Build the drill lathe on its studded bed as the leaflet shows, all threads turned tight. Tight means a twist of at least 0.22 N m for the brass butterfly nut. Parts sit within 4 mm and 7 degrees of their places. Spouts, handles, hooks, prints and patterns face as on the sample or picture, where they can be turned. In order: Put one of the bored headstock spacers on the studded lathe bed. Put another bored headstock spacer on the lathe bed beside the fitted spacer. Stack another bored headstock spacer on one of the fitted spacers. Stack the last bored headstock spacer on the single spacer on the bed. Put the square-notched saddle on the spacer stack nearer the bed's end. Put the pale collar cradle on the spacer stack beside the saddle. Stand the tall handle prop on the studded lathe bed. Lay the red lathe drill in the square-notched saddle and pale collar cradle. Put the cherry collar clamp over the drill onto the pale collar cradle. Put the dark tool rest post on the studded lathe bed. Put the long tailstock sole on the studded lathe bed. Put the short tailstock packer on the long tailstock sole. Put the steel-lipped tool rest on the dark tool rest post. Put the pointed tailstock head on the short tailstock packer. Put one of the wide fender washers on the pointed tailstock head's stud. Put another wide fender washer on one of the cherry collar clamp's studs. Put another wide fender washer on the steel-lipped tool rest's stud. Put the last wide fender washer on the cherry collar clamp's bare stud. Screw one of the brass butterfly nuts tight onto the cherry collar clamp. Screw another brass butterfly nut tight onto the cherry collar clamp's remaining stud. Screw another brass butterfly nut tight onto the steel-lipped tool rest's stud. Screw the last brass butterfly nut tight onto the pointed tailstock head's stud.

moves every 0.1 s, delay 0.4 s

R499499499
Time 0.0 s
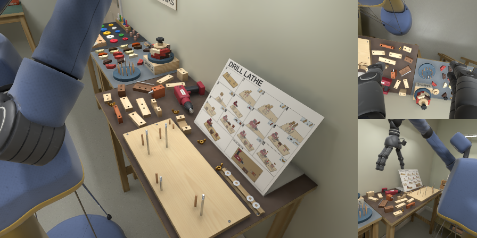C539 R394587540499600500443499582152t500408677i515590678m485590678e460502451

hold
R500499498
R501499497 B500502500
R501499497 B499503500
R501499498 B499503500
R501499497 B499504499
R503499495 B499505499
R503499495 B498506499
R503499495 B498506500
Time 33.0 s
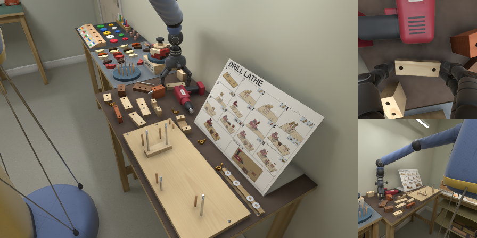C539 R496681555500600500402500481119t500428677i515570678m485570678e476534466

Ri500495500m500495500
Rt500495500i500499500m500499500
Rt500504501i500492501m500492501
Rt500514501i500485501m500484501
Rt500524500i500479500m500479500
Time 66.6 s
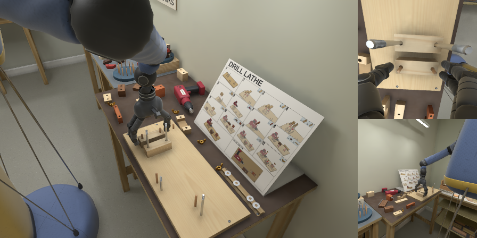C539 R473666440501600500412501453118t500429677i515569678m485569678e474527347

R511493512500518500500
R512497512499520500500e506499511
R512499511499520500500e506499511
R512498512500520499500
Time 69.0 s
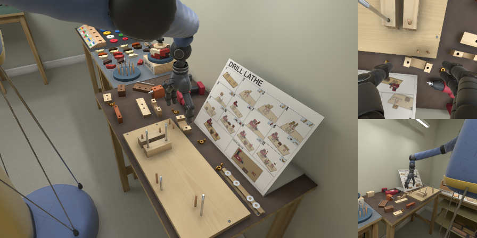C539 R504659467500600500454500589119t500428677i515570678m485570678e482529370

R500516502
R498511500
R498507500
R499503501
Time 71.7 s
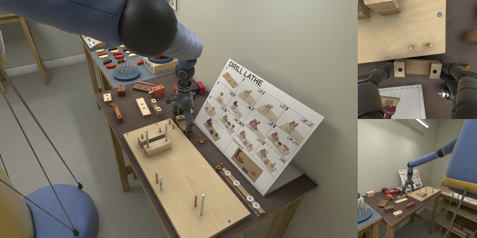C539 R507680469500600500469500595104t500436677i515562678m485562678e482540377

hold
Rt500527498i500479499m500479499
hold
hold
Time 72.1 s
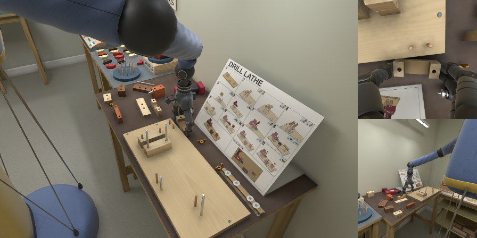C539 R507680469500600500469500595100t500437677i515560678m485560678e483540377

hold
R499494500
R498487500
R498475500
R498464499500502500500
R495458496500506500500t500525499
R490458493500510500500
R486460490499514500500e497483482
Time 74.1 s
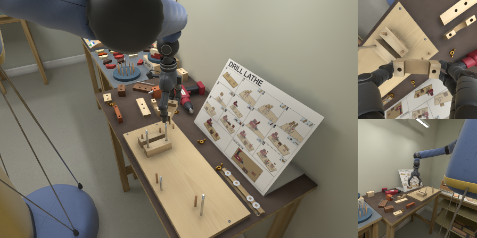C539 R490650455500600500536500593100t500437677i515560678m485560678e476529353

R482498486500520500500
R481499486499519500500
R482500487500519500500
R485504489500517501500
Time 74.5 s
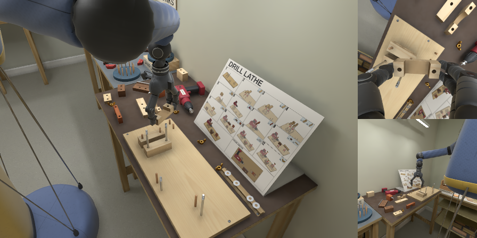C539 R483650448500600500564500577100t500437677i515560678m485560678e473529347

R487507490500514501500
R491510494500509500500
R494510496500505500500
R497509498500503500500
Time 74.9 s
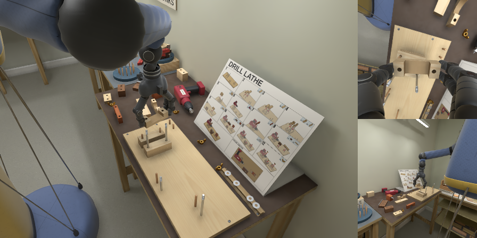C539 R476651443500600500581500559100t500437677i515560678m485560678e470530341

R498507500
R498504501
R498502500
hold
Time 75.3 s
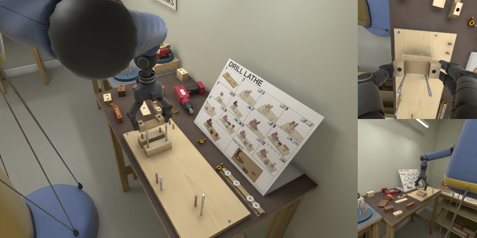C539 R474655440499600500587500549100t500437677i515560678m485560678e469532340

R499499500
hold
hold
hold
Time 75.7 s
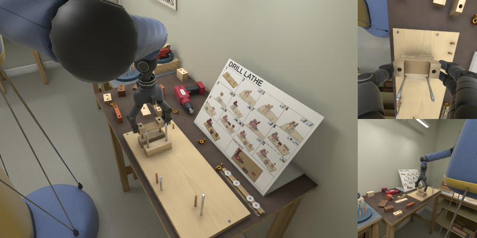C539 R473658440500600500588500548100t500437677i515560678m485560678e469533340

R498500501
R499501501
R499502501
R499504501e500500499
R498506501
R499506500
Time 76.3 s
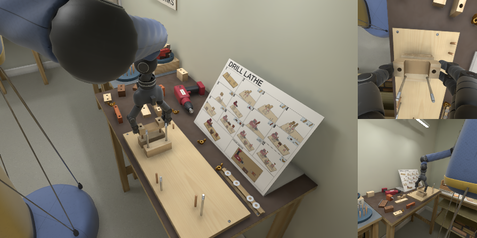C539 R474658440500600500588500548100t500437677i515560678m485560678e469533340

R499506500
R499507500
R498507501
R498507501
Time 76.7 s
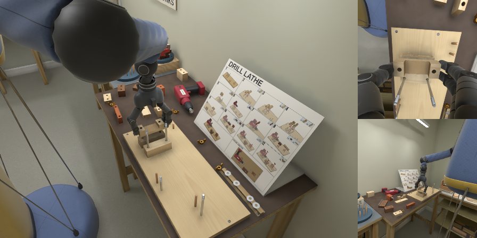C539 R474661440500600500588500548100t500437677i515560678m485560678e469534341

R498506501
R498504501
R499502500
R499501500
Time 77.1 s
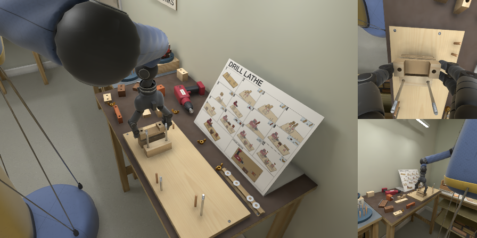C539 R474665440500600500588500548100t500437677i515560678m485560678e469535342

hold
hold
hold
Rt500512500i500490500m500490500
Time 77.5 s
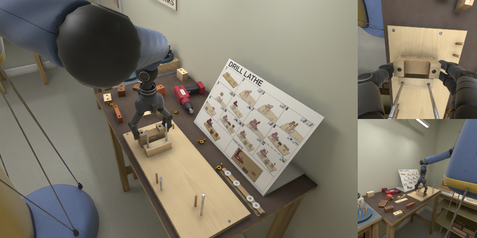C539 R474666440500600500588500548102t500436677i515560678m485560678e469536342

Rt500501500i500500501m500500501
Rt500499500i500502500m500502500
Rt500498500i500503500m500503500
Rt500497500i500503500m500503500
Rt500493500i500507500m500507500
Rt500495500i500506500m500506500
Rt500497500
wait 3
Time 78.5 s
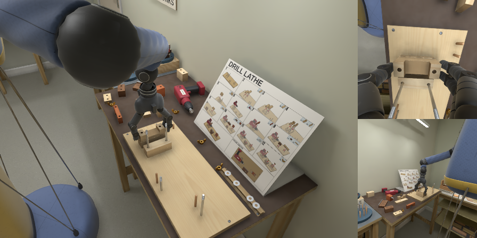C539 R474667440500600500588500548113t500431677i515566679m485566679e469536342

hold
R498495501
R498490501t500499500i500502500m500502500
R499481501
R499474503500498500500e500487495
R498473508500494500500t500499500
R498479514500490500500
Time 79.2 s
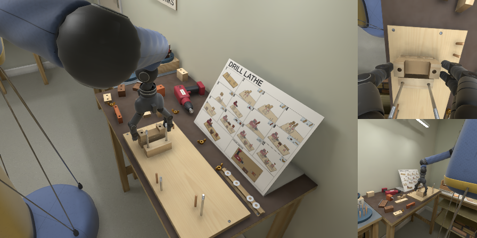C539 R474666440500600500588500548116t500429677i515568679m485568679e469536341

R499487522500486500500
R499494526499482500500
R499497528499480500500
R499498529500480500500
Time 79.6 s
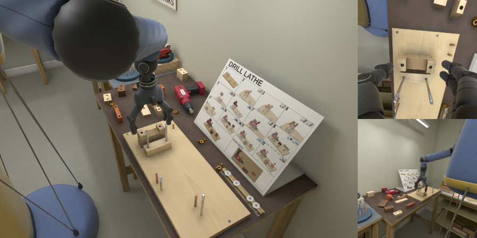C539 R474656442500600501585500553119t500429677i515570679m485570679e470532342

R499498529500480499500e512500526
R498498528500480499500
R498498528500480500500
R499498529500480500500
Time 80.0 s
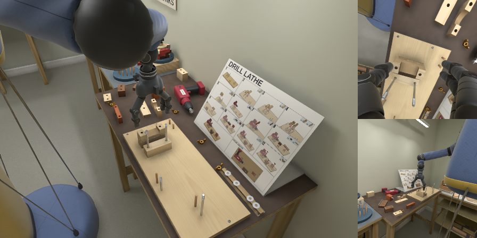C539 R474654453499600500568500573119t500428677i515570679m485570679e475533353

R499498529500480500500
R498499529500480499500
R498499529501480499500e508496526
R498498529501480500500e510484532
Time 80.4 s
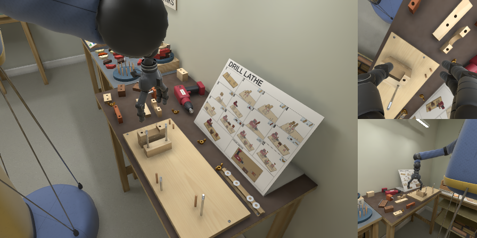C539 R474654466500600500541500591119t500428677i515570679m485570679e480533365

R499498528500480500500e509486532
R499498528500480500500e507493530
R499499528500481500500
R498499528500481500500
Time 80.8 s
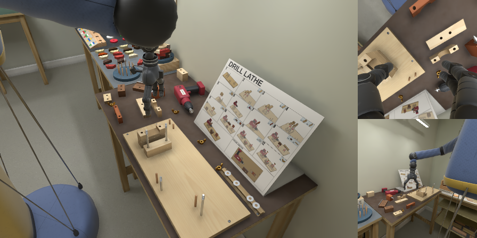C539 R474654477500600501517499599119t500428677i515570679m485570679e484531378

R499502527500481499500
R499507525500482499500
R498515520500486500500
R498521515501490500500
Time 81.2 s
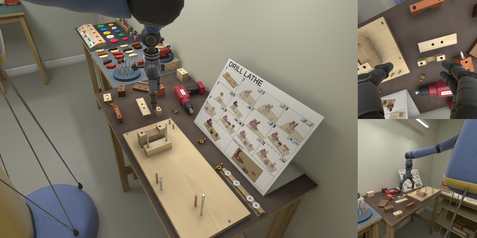C539 R474654490500600500484500599119t500428677i515570679m485570679e487529391

R498522508501494500500e499512509
R499519503
R499514501
R498509500
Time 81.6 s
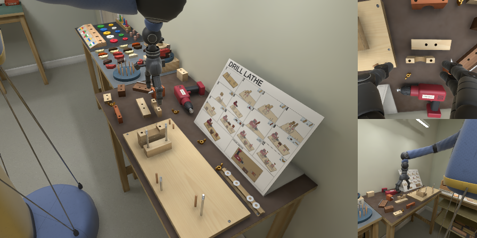C539 R474660499500600500464500593119t500428677i515570679m485570679e488532401

R498504500500500499500
hold
R499499501
hold
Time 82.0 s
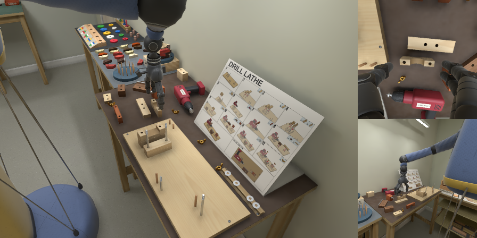C539 R474667500500600500461500592119t500428677i515570679m485570679e487535403

hold
hold
R499502500
R499507500
R498514499
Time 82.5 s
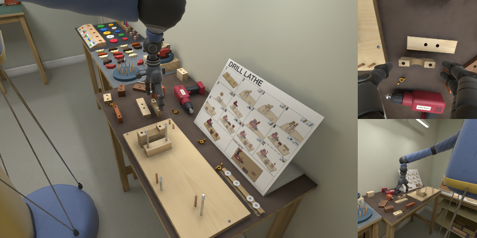C539 R474668500500600500461500592119t500428677i515570679m485570679e487536403

R498519500
R498519500
R499515500
R499508500
R498504500
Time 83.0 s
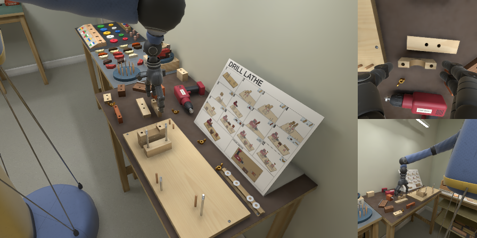C539 R474674500500600500461500592119t500428677i515570679m485570679e487539404

Re500499500
hold
hold
Rt500505500i500497500m500497500
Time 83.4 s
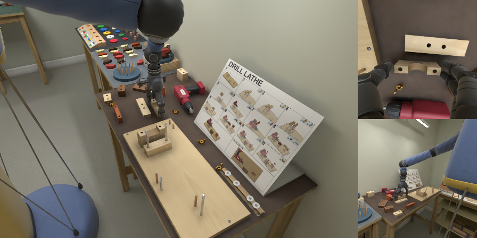C539 R474678499500600500461500592119t500428677i515570679m485570679e486542405

Rt500512500i500490500m500489500
Rt500512500i500490500
Ri500490500m500490500
Rt500496500i500501500m500496500
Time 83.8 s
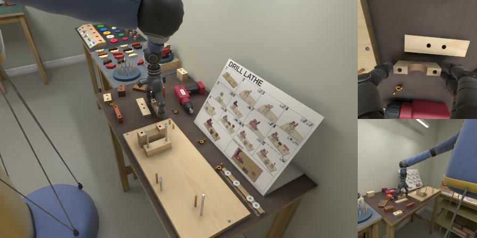C539 R474679500500600500461500592119t500428677i515570679m485570679e486542405

Ri500499500m500499500
Rt500501500i500497500m500498500
Rt500509500i500491500m500492500
Rt500510500i500491500
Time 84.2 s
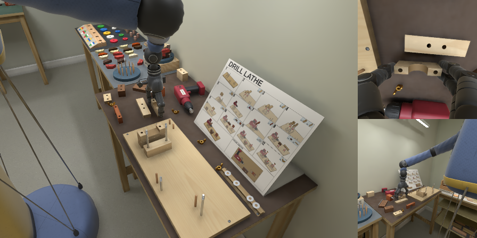C539 R474679499500600500461500592102t500437677i515562678m485560678e486542405

Rt500509500i500490500m500492500
Rt500510500i500489500
hold
hold
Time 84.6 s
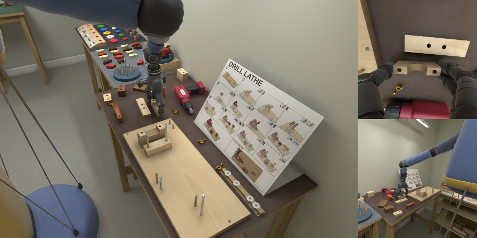C539 R474679499500600500461500592099t500437677i515561678m485556678e486542405

hold
R498494500
R498487500
R499476500
R499467498500502500500
R500461491500506500500e503478483
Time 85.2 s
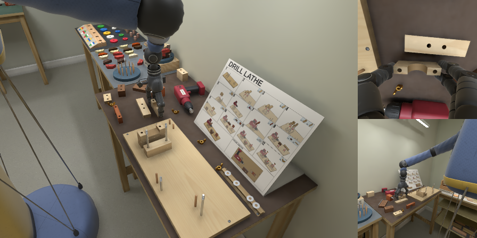C539 R474678499500600500461500592098t500437677i515560678m485554678e486541405

R500460483500510500500
R502460475500514500500
R502460470500518500500
R502460466499520500500
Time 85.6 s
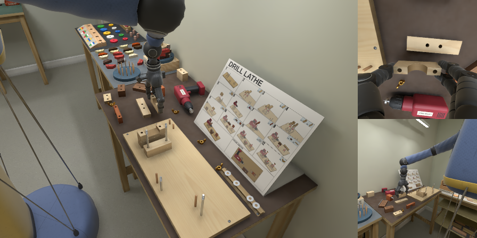C539 R474666498500600501465499594098t500437677i515560678m485554678e487535400

R502461466499520500500e494481460
R502461466499520501500e493478462
R502462467499520501500e492478462
R502466467499520500500e491472463
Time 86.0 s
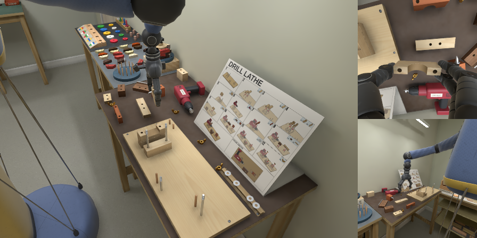C539 R475650486501600501488499599098t500437677i515560678m485554678e486527385

R502470466499520500500e490467466
R502478466499520501500e489469467
R501489466499520501500e487486465
R502493466500520500500e485496465
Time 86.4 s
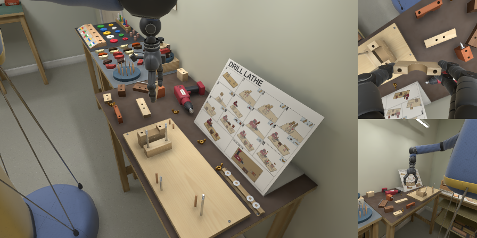C539 R476637473501600501514499599098t500437677i515560678m485554678e483517369

R502497466500520500500
R502498466499520500500
R501501466499520501500
R502498467500520500500
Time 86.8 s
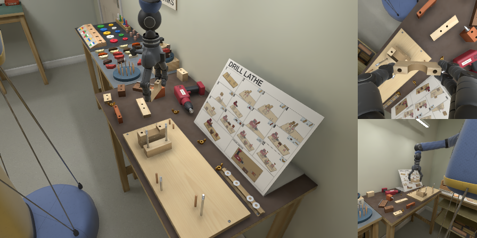C539 R478629459501600501542499591098t500437677i515560678m485554678e478509355

R501499467500520500500
R501501468499519500500
R501505470499517500500e483502474
R501510476500514500500
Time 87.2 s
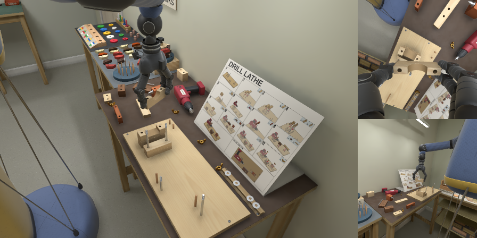C539 R479629442500600501569499572098t500437677i515560678m485554678e470510340

R500513483500510500500
R500514491499506500500
R499514497
R498511500500501499500
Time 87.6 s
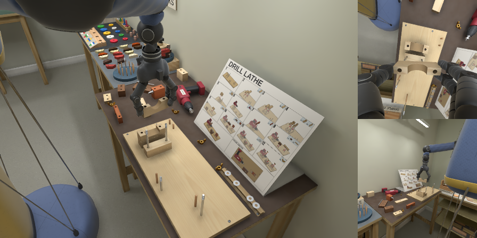C539 R480631431500600500584500555098t500437677i515560678m485554678e464511330

R498507500
R498503499
R498501500
hold
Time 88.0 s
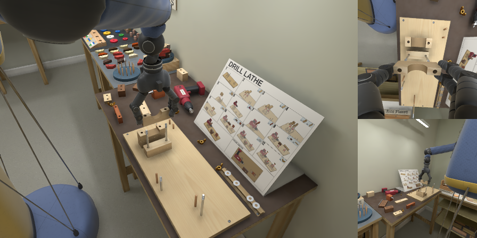C539 R481638427500600500588500548098t500437677i515560678m485554678e463514329

hold
hold
hold
R499500500
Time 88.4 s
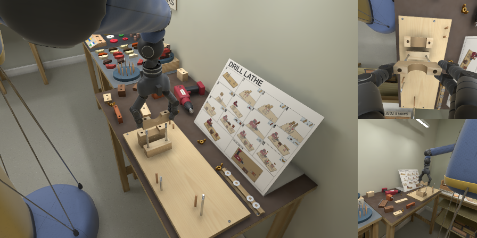C539 R481639427501600500588500548098t500437677i515560678m485554678e463514329

R499501500500501500500
R499503500
R499504501500501500500
R498505501
R498506501
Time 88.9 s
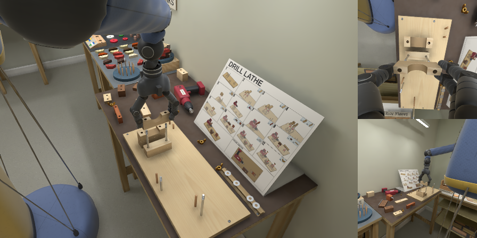C539 R481640427500600500588500547098t500437677i515560678m485554678e463515329

R498509500
R498513500
R498518500
R499523501e503506503
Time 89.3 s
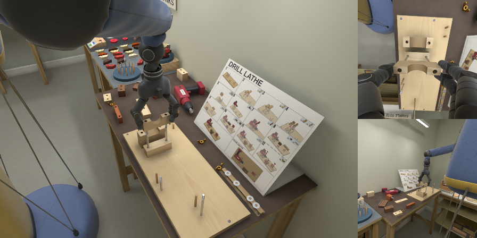C539 R481643427500600500588500547098t500437677i515560678m485554678e464516330

R499526501e504507506
R498526501
R498525500
R498522500
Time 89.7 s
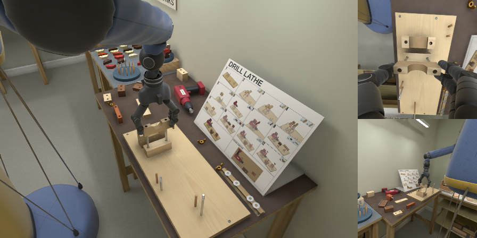C539 R481651427500600500588500547098t500437677i515560678m485554678e465518331

R498515500
R499509501
R499504500
R498501500
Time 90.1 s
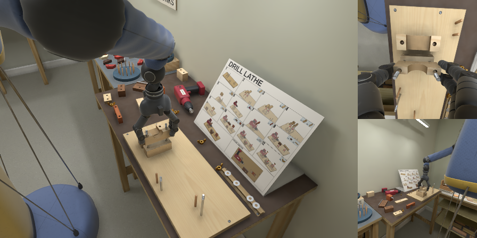C539 R481662427500600500588500547098t500437677i515560678m485554678e467522335

hold
hold
Rt500507500i500491500m500498499
Rt500502500i500497500m500499500
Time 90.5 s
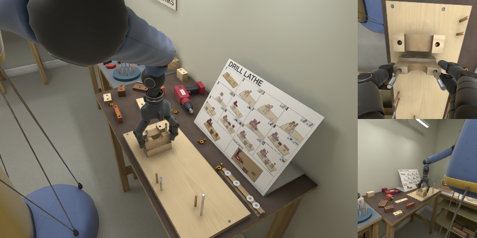C539 R481665427500600500588500547097t500437677i515560678m485554678e467523335

Rt500499500i500501500m500501500
Rt500498500i500502500m500503500
Rt500497500i500503500m500504500
Rt500496500i500504500m500505500
Rt500493500i500508500m500515500
Rt500495500i500505500m500516500
Rt500498500i500502500m500510500
Rm500502500
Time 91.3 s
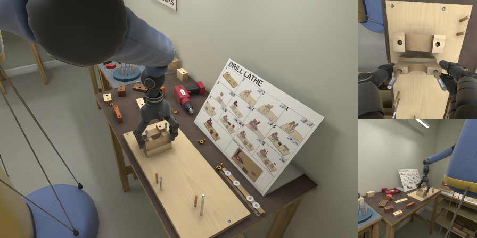C539 R481665427500600500588500547104t500434676i515564678m485557678e467524335

Rm500498500
hold
hold
hold
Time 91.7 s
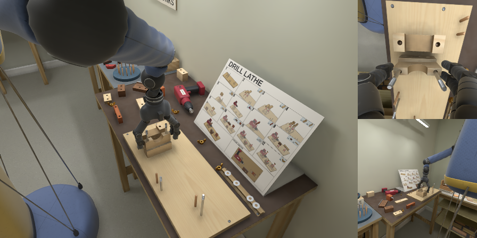C539 R481665427500600500588500547117t500430677i515569678m485570678e467524335

R499492501
R499484501t500502500i500498500m500497500
R499469502i500497500m500498500e496487491
R499457505500499500500t500502500i500497500m500498500e496483491
R501453516500495500500e502483501
R503459528500492499500t500504500i500496500m500496500e510486515
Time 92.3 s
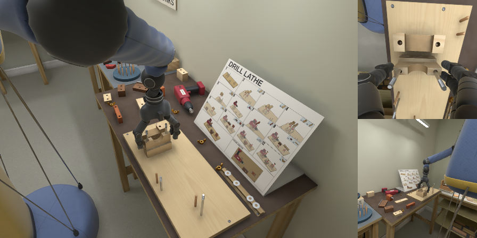C539 R481662427501600500588499547115t500431677i515568678m485569678e466523334

R506469542500488499500i500495500m500496500
R508480551500485499500i500495500m500496500
R508489556500483499500t500502500i500495500m500495500
R507495557500483498500t500506500i500495500e525497551
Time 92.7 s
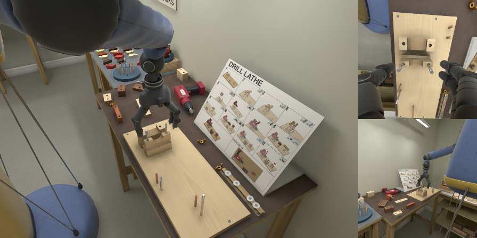C539 R481647431501600501586498551112t500432676i515566678m485567678e467516335

R507498556500483497500t500503500i500495500m500495500e523498552
R507498556500483497500t500506500i500495500m500495500e520499551
R507498556501483498500t500502500i500495500m500495500e517501550
R507498556501484498500t500502500i500495500m500495500e514499549
